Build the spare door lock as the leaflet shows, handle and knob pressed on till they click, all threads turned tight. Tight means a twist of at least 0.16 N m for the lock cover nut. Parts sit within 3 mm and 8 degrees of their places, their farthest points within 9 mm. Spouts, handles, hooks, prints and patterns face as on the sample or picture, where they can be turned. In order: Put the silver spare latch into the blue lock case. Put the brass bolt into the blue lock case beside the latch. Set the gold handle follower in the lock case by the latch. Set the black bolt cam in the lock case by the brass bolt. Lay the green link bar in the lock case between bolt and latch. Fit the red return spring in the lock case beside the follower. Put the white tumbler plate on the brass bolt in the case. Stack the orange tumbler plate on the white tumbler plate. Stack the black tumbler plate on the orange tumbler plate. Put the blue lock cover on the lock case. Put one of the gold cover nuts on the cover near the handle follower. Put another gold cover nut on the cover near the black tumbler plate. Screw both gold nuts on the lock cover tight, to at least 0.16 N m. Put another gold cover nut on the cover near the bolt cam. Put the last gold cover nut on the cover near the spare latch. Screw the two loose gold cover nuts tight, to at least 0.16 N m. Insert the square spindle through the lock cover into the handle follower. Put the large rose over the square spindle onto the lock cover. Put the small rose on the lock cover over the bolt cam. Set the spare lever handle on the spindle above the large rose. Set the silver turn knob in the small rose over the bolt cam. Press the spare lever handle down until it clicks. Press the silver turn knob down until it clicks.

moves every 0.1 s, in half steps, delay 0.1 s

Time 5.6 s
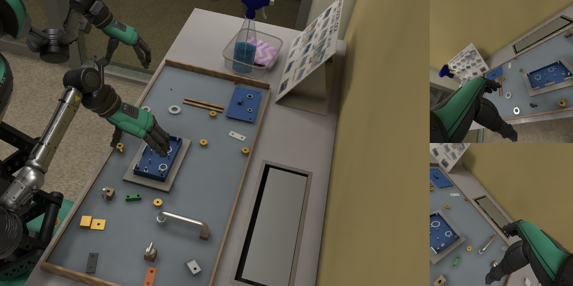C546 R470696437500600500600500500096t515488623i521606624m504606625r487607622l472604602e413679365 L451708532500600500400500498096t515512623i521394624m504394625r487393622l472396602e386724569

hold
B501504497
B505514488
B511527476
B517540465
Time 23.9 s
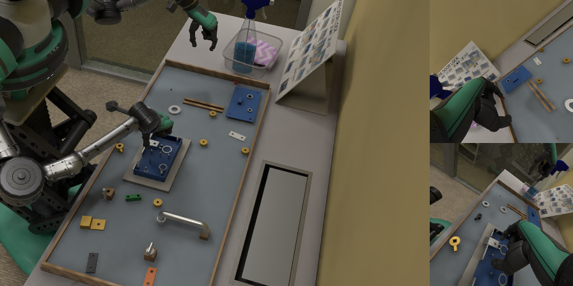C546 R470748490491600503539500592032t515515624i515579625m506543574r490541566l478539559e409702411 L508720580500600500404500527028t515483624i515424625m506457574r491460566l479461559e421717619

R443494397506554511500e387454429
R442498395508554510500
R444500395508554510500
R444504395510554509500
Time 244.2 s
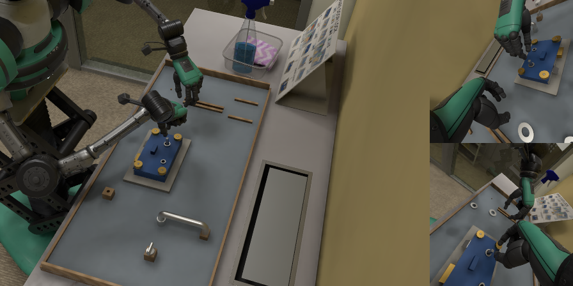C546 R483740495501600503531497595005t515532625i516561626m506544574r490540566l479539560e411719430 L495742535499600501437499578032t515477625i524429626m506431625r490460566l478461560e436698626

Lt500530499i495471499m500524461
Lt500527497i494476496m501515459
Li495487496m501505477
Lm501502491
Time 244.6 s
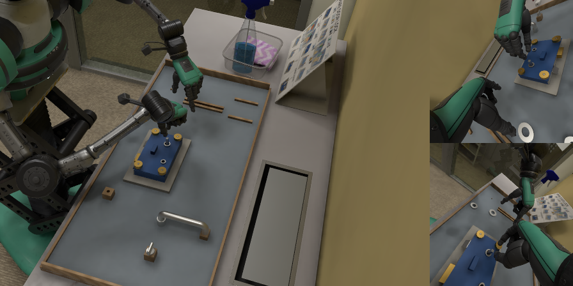C546 R483740495501600503531497595005t515532625i516561626m506544574r490540566l479539560e411719430 L495742535499600501437499578063t515505625i518399626m506456586r490460566l478461560e436698626

Lm500500495
hold
R497494492500502500500 L498504501500504500500t500495501i499505501
R495484481500508500500 L496510506500510500500t500490501i499511501
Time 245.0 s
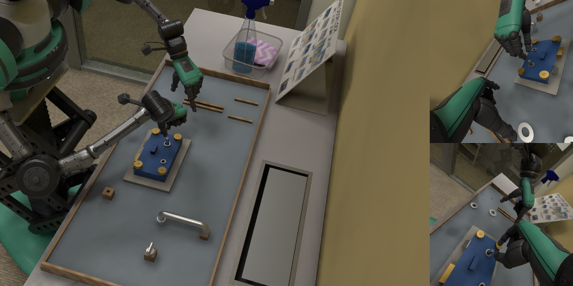C546 R483740495501600503531497595005t515532625i516561626m506544574r490540566l479539560e411719430 L495742535499600501437499578071t515512623i515396624m506456575r490460566l478461560e436698626

R490478457500520500500 L491518512500520500500t500487501i500512501
R483482423500536500500 L489524517499528498500t500489498i500508498
R477488398498546501500 L485532523499536498500t500489492i500508490
R474494388499550503500 L484538525500542500500t501488485i501510484
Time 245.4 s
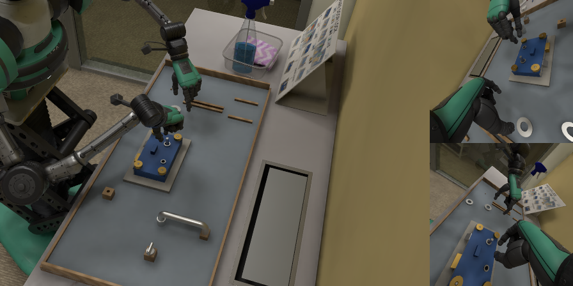C546 R480737483501600503549497587005t515532625i516561626m506544574r490540566l479539560e405719424 L494746538500600501450500587048t515496623i515411625m506456574r490460566l478461560e435696628

R474500388499552503500e416496452 L482540526500544500500t502486494i501509498m500500499r500500499l501500499
R474506388499554503500e414494457 L482540526499544498500t500501499i500499499m500501500r499500500l501500500
R475508390499552503500 L484536525499542498500t499500496i500501496m500500501r499500500
R475510390499550503500 L487532522500536500500t499501493i500501491m500500501r500500501
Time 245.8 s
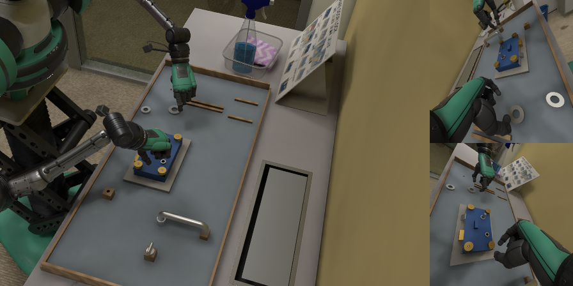C546 R475737463501600502574498567005t515532625i516561626m506544574r490540566l479539560e387718413 L490754542501600501476500597031t516484615i515420618m506456574r490460566l479461559e433694629

R477514402499546503500 L491526516500526500500
R480518418496538501500 L493524511500520500500t500500498
R486520443498526501500 L494520507500514500500
R493520470498514501500 L497516503
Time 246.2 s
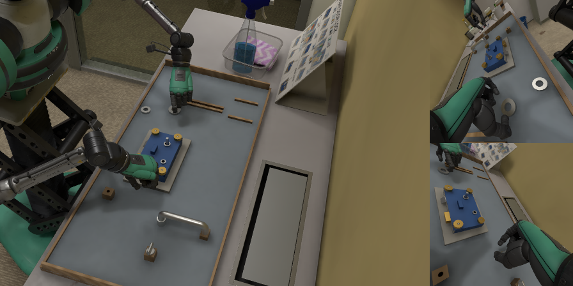C546 R470740441501600500593499537005t515532625i516561626m506544574r490540566l479539560e372714406 L488760546501600500498500600032t515485609i516421609m506456575r490460567l479461560e433696629

R498516488 L499510503
L501504502
R500502500
hold
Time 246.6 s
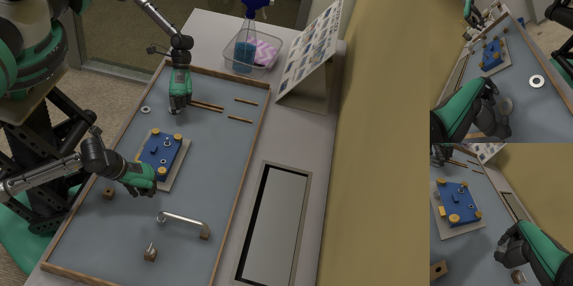C546 R469742438500600500594500533005t515532625i516561626m506544574r490540566l479539560e369714406 L488762547501600500500500600032t515485609i516421609m506456575r490460567l479461560e432697629

L500500500
L500504500
L502512499500502500500
L502520499
L499524498
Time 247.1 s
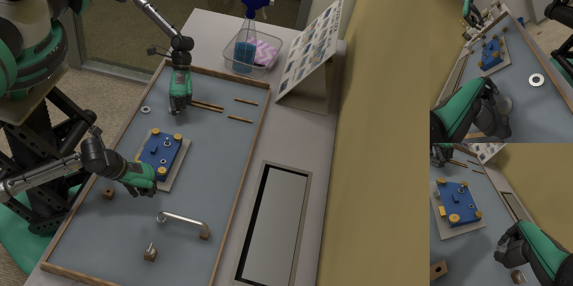C546 R469742438500600500594500533005t515532625i516561626m506544574r490540566l479539560e369714406 L488764546501600500500500600032t515485609i516421609m506456575r490460567l479461560e433697628

L499522498
L500516500
L500510500
hold
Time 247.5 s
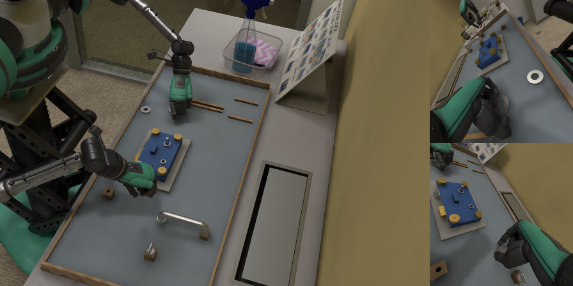C546 R469742438500600500594500533005t515532625i516561626m506544574r490540566l479539560e369714406 L488768546501600500500500600032t516485608i516421609m506456575r490460567l479461560e433700627

hold
Li500499501
hold
Lt501495498i501505499
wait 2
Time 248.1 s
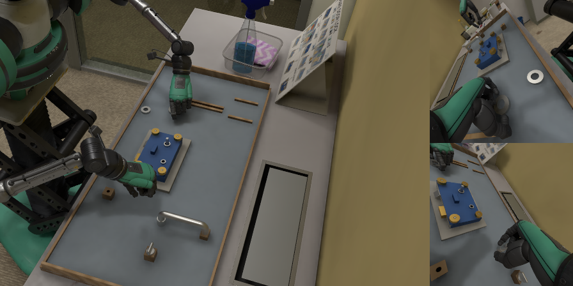C546 R469742438500600500594500533005t515532625i516561626m506544574r490540566l479539560e369714406 L488768546501600500500500600029t516483607i516422608m506456575r490460567l479461560e432700627

Lt500500499i501505500
Lt500501500
Li500505500
Li500505500
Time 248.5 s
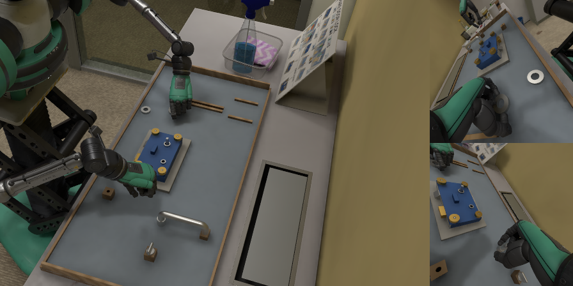C546 R469742438500600500594500533005t515532625i516561626m506544574r490540566l479539560e369714406 L488768546501600500500500600026t517482606i517426607m506456575r490460567l479461560e432700627

hold
Lt500499500i500501500r500500499
Lt500497499i500502499m500500498r500500498l500500498
Lt500496499m500500497r500500497
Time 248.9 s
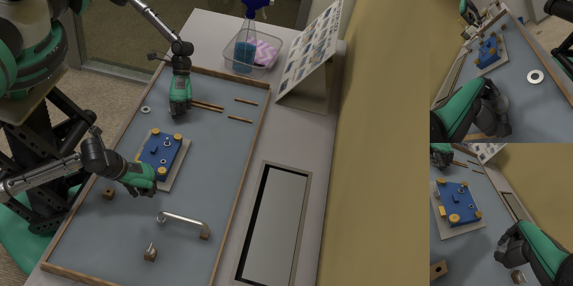C546 R469742438500600500594500533005t515532625i516561626m506544574r490540566l479539560e369714406 L488768546501600500500500600025t517482606i517429607m506456575r490460566l479461560e432700627

Li501504499m500500497r500500497l500500497
Lm500500497r500500497
Lt500498500m500500497r500500497l501500498
Lm500500497r500500497l501499498
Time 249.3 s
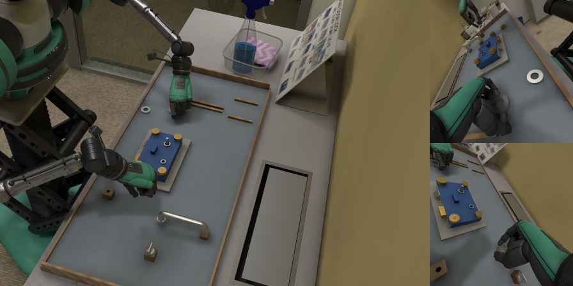C546 R469742438500600500594500533005t515532625i516561626m506544574r490540566l479539560e369714406 L488768546501600500500500600022t517480606i517428607m506456571r490460563l479460557e432700627

Lm500500497r500500497l501499498
hold
L500496500m500500497r500499498l500500498
L500488500
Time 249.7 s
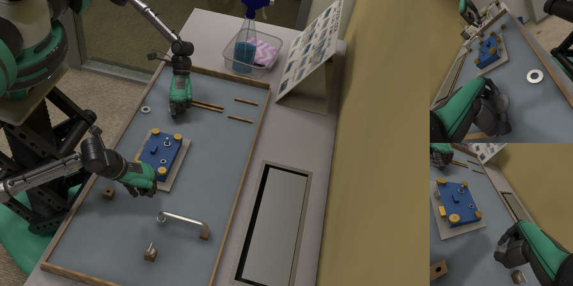C546 R469742438500600500594500533005t515532625i516561626m506544574r490540566l479539560e369714406 L488768546501600500500500600022t517479606i517428607m506456567r490460560l479460554e432700627

L500474489
L497460469m500499499r499499499l500499499
L496450442
L494448415
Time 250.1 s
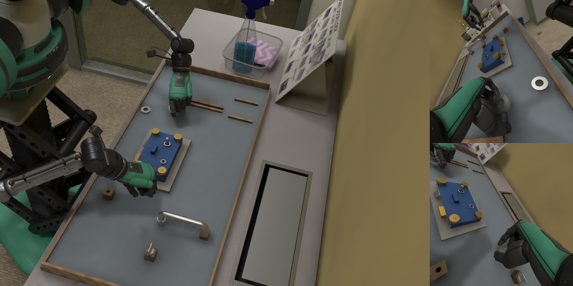C546 R469742438500600500594500533005t515532625i516561626m506544574r490540566l479539560e369714406 L488762542501600500500500600022t517480607i517428607m506456565r490459558l478459553e433699627

L494450398
L494454391
L494458391
L494462391
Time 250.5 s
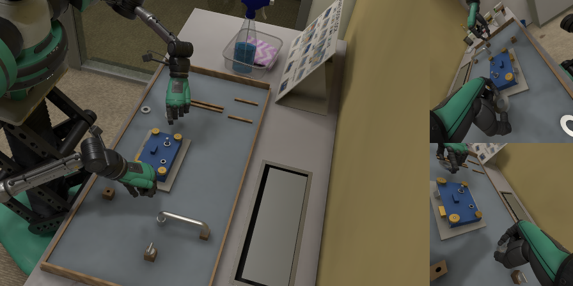C546 R469742438500600500594500533005t515532625i516561626m506544574r490540566l479539560e369714406 L487753521501600500500500600023t517480607i517428607m506455565r490459558l478459552e441707616

L493466398
L494472413
L495486434
L497500456
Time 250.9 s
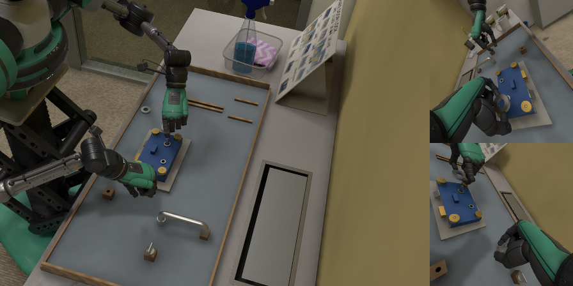C546 R469742438500600500594500533005t515532625i516561626m506544574r490540566l479539560e369714406 L485747503501600501500499600023t517480607i517428607m506455565r490459558l478459552e450713600

L498512477
L499520492
L500518500
hold
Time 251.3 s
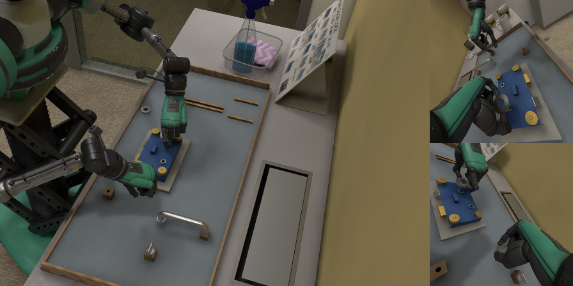C546 R469742438500600500594500533005t515532625i516561626m506544574r490540566l479539560e369714406 L485749496501600500500500600023t517480607i517428607m506455565r490459558l478459552e451715595

hold
hold
L500508500499500503500
L500516500499500504500
L500522500499500504500
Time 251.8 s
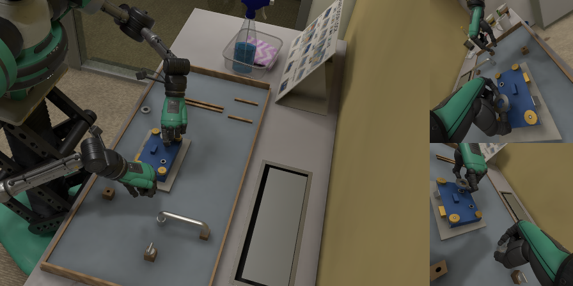C546 R469742438500600500594500533005t515532625i516561626m506544574r490540566l479539560e369714406 L485750497500600500500500600023t517480607i517428607m506455565r490459558l478459552e451715595

L500520500499500504500
L498520501
L498518501499500503500
L500514500
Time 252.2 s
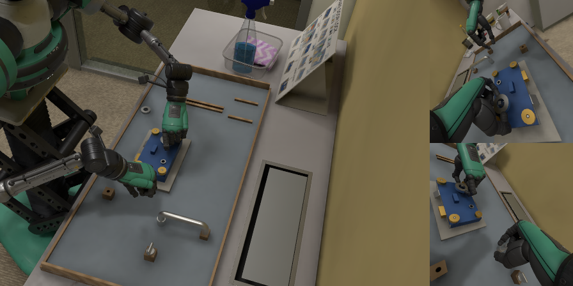C546 R469742438500600500594500533005t515532625i516561626m506544574r490540566l479539560e369714406 L485755497497600500500500600023t517480607i517428607m506455565r490459558l478459552e450716594

L502506499501500502500
L502504499
L502502499
L500504500
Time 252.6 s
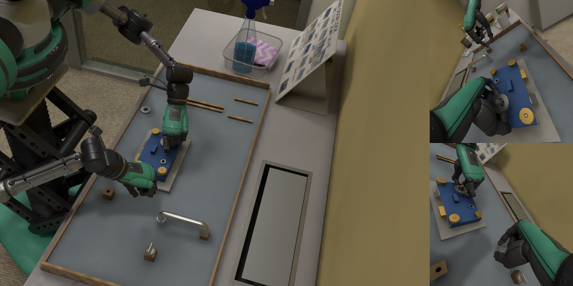C546 R469742438500600500594500533005t515532625i516561626m506544574r490540566l479539560e369714406 L485757497496600500500500600023t517480607i517428607m506455565r490459558l478459552e449717594

L498504501
L498504501
hold
hold
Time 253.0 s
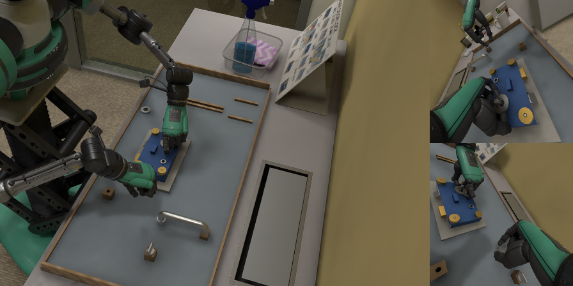C546 R469742438500600500594500533005t515532625i516561626m506544574r490540566l479539560e369714406 L485758497496600500500500600023t517480607i517428607m506455565r490459558l478459552e449717594

hold
Lt500499499i500502500
Lt500500499i500501500
Lt500501500i500499500
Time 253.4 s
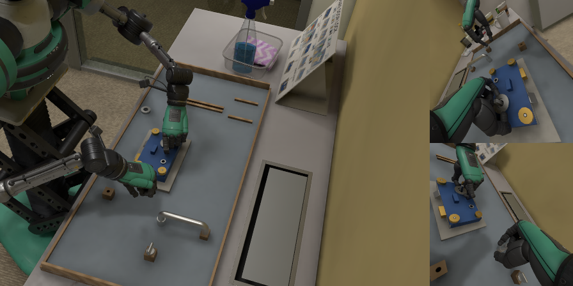C546 R469742438500600500594500533005t515532625i516561626m506544574r490540566l479539560e369714406 L485758497496600500500500600023t517479607i517428607m506455565r490459558l478459552e449717594

Lt500502500i500498499
Lt500503500i500498499
Lt498503501i500497500
Lt499503501i499496501m500501504r500500502l500501502
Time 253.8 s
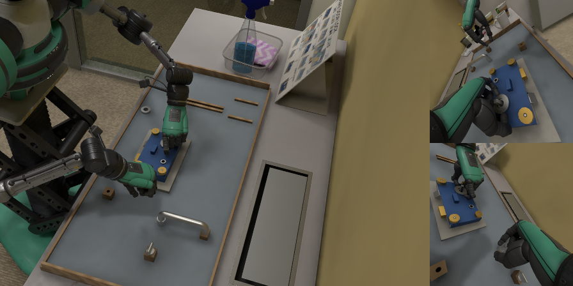C546 R469742438500600500594500533005t515532625i516561626m506544574r490540566l479539560e369714406 L485758497496600500500500600027t517482607i517426607m506455565r490459558l478459552e449717594

Lm500500506r500500504
Lm500501507r500501503l501502503
Lt500501500m500500505r500500502l500501502
Li500499500m500500503r500500502l500500502
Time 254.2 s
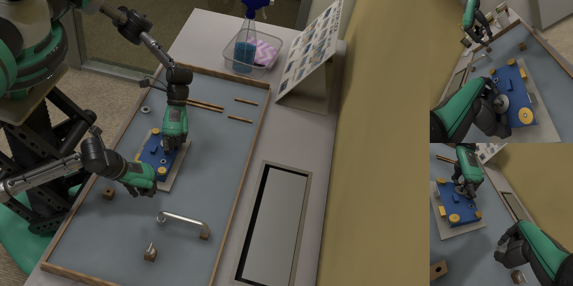C546 R469742438500600500594500533005t515532625i516561626m506544574r490540566l479539560e369714406 L485758496496600500500500600030t516484607i516422608m506456571r490459561l478460555e449717594

Lt500501500m500500502r500500502l500500502
Lr500500502
Lr500500502l501500502
L500492500r500500502
L500478500t501501500r500500502l501500502
L500470500
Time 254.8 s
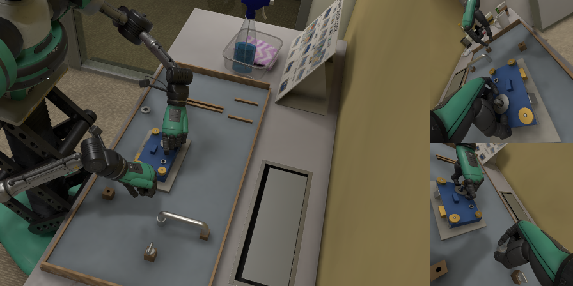C546 R469742438500600500594500533005t515532625i516561626m506544574r490540566l479539560e369714406 L485758497496600500501500600031t515485607i516421608m506456574r490459564l478460558e449717594

L500470500r500501501
L500480500
Lt499500500
hold
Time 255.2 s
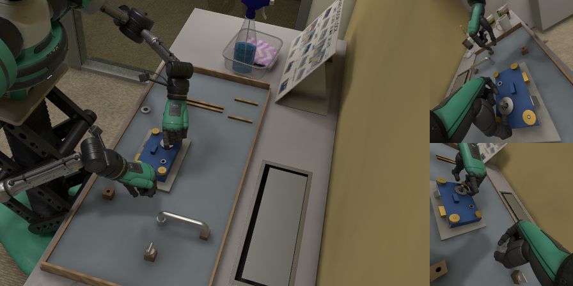C546 R469742438500600500594500533005t515532625i516561626m506544574r490540566l479539560e369714406 L485752496496600500500500600031t516485607i516421608m506456574r490460566l479461560e451716594

hold
R497494491 L495488510500502500500t500498500i500501500
R494490479 L489478523499504498500t500496499i500504499m500500498r500499498l500500499e501486527
R490490461500502500500 L476476551499508498500t501499500i500501500m500500501r500499500l500501500e490478553
